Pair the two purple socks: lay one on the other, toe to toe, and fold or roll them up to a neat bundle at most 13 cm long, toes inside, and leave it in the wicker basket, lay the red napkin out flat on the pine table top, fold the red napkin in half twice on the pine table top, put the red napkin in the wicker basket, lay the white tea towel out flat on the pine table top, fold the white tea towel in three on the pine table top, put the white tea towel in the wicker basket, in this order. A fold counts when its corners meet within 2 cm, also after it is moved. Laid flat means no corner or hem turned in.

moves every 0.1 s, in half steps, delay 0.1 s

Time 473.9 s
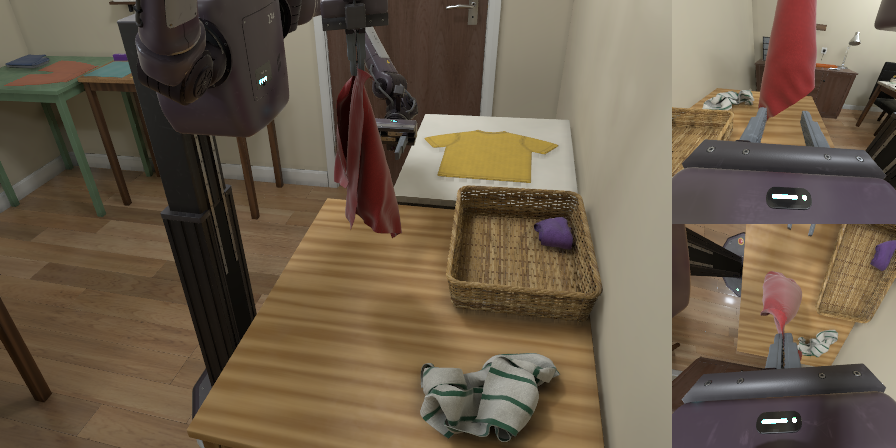C533 R506577494500600500599500510002e449502440 L520642542470512405405499530049e503572649

R496500498500420500500e489490511
R496500498500420500500e497496506
R496500498500418500500
R498498498502418500500
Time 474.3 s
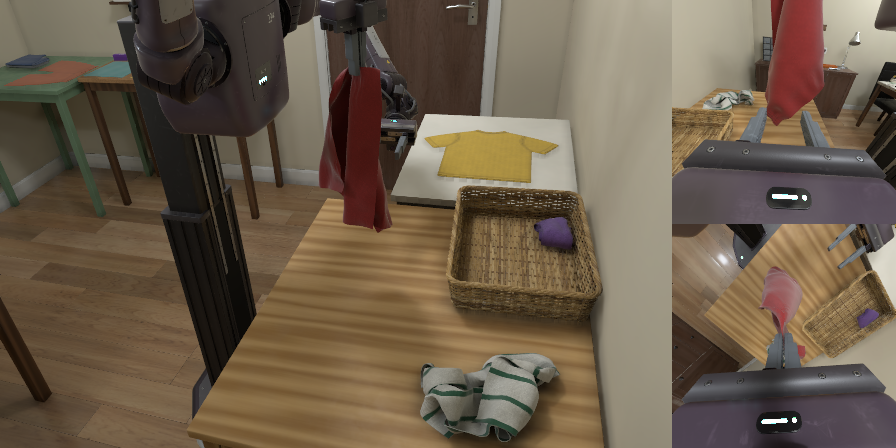C533 R506577494500600500575500566002e447500442 L520642542470512405405500530049e503572649

R498498498500420500500e508504497
R496498498500420498500
R498500498500420500500
R496500498500418500500e504500502
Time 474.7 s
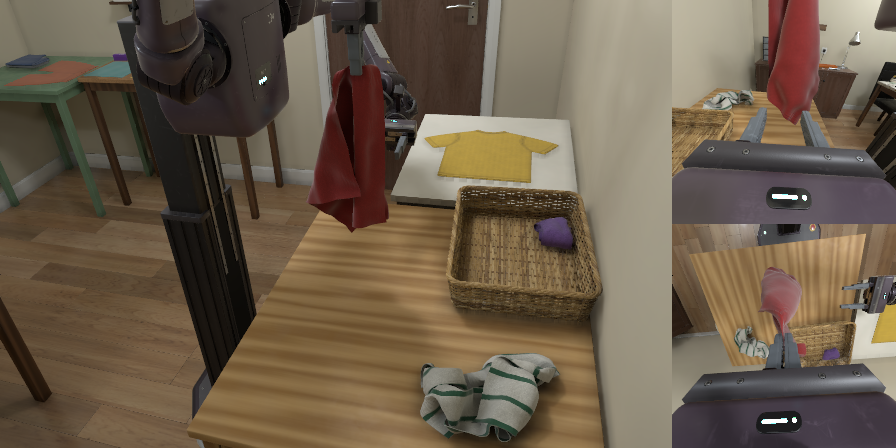C533 R506577494500600500523500597002e447501442 L520642542470512405405499530049e503572649

R496498498500418500500 L498498500
R496498498500420500500
R498500498500420500500e504500502
R496500498500418500500e512506495
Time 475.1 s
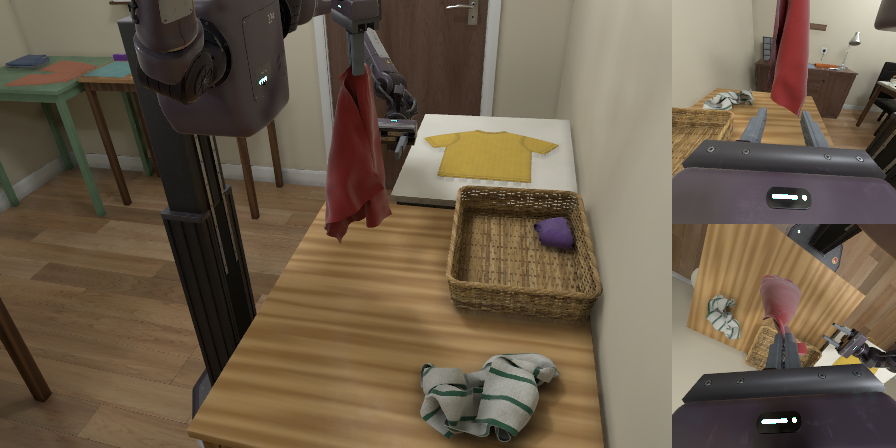C533 R506577494500600500462500593002e446500443 L520642542470512405405499530049e503572649

R498498498502418500500
R498498498500422500500e502500502
R496500498500436500500e510502499
R496500498500454500500 L498498496
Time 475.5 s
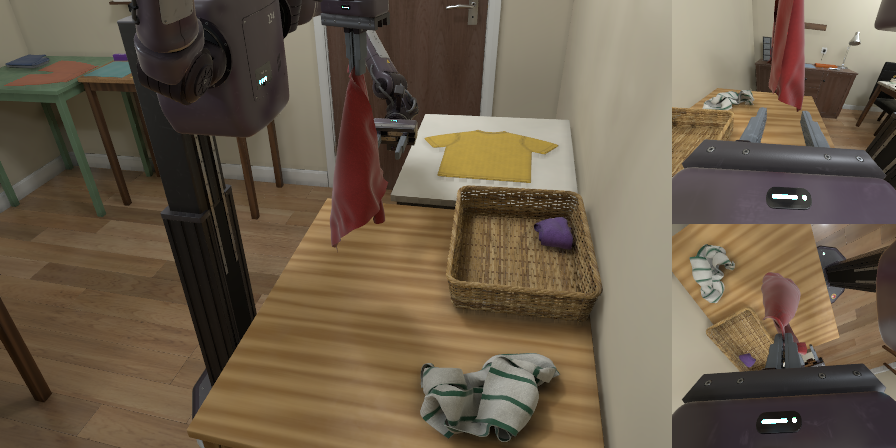C533 R506577494500600500416500554002e447500442 L520642542470512405405499530049e503572649

R496500498500476500500 L498502480
L498506462
L500506448
R498498498 L502508439
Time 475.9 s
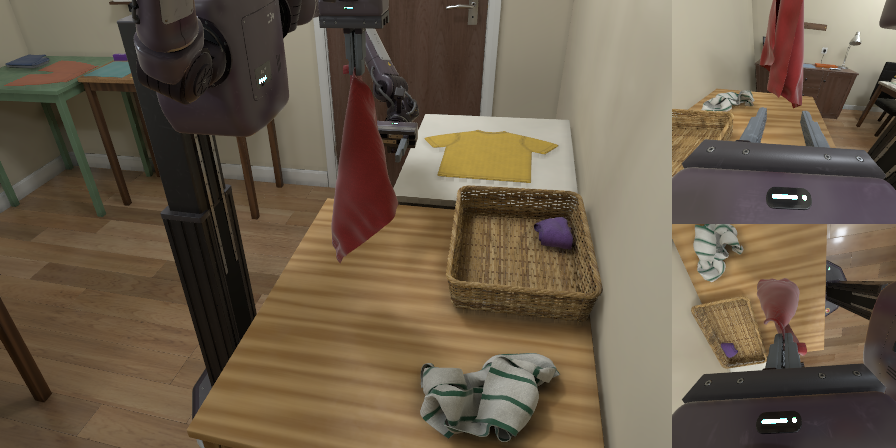C533 R506577494500600500406500535002e448500442 L520643538470512405405500530049e506573647

L500508442
L499506450
L498504464
R496500498500498500500 L499502476
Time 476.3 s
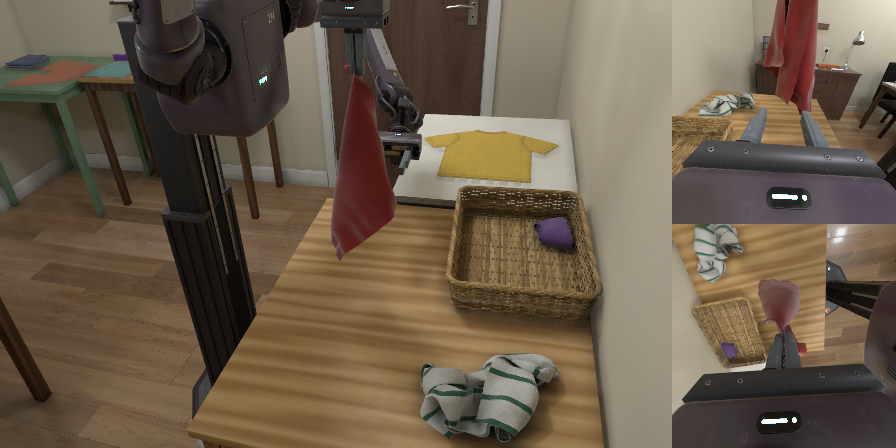C533 R506577494500600500406500535002e448500442 L521645525470512405405499530049e513578641

hold
L498500496
R496498500
hold
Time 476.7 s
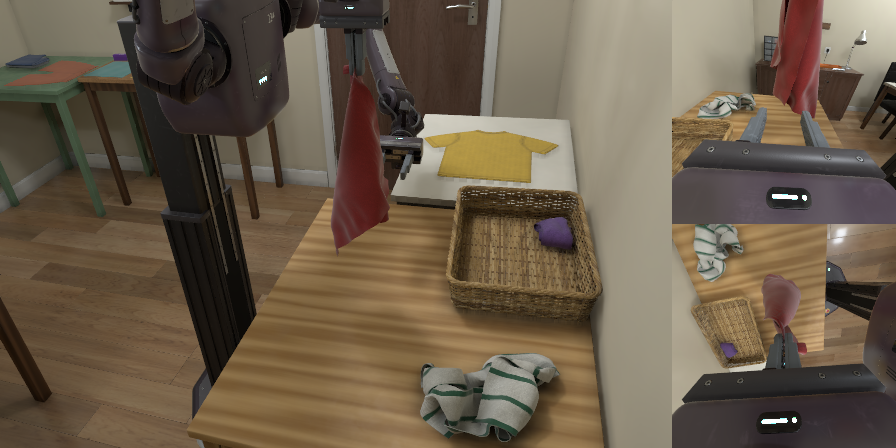C533 R506577494500600500406500534002e448500442 L521645522470512405405499530049e514580639

hold
hold
hold
hold
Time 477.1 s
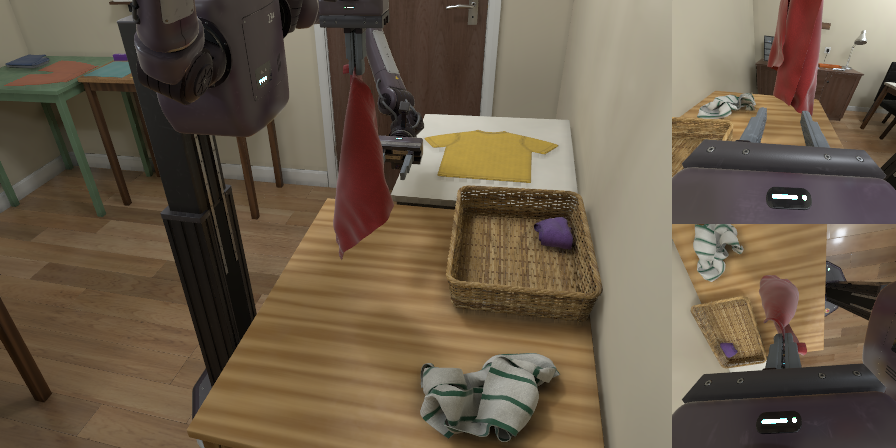C533 R506577494500600500406500534002e448500442 L521645522470512405405500530049e514580639

hold
hold
hold
hold
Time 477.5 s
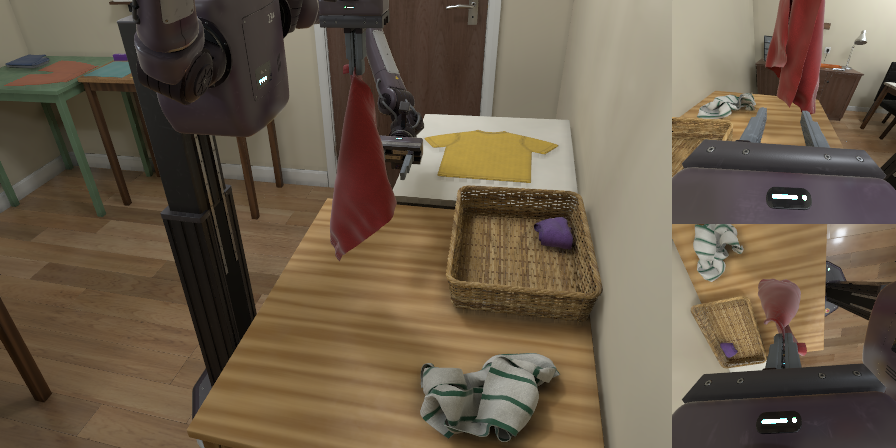C533 R506577494500600500406500534002e448500442 L521645522470512405405500530049e514580639

hold
hold
hold
hold
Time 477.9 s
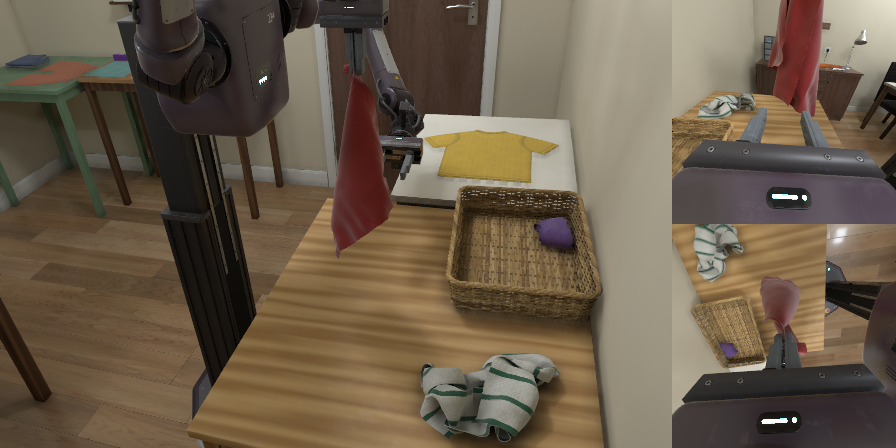C533 R506577494500600500406500534002e448500442 L521645522470512405405500530049e514580639

hold
hold
hold
hold
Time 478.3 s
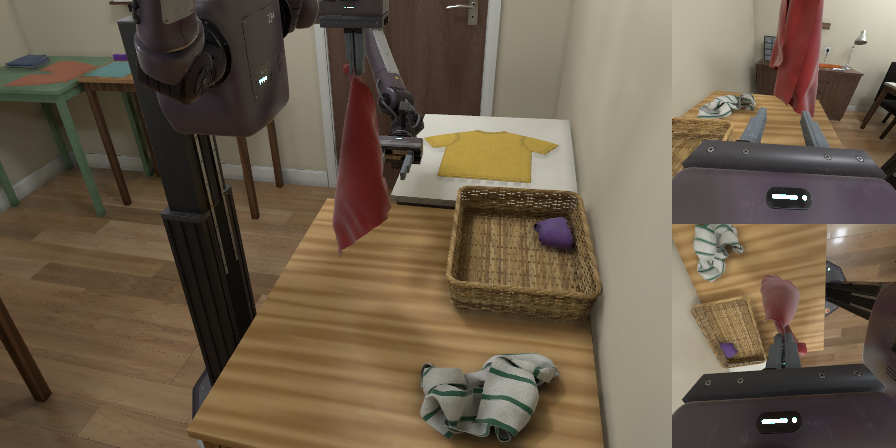C533 R506577494500600500406500534002e448500442 L521645522470512405405500530049e514580639

hold
hold
hold
hold
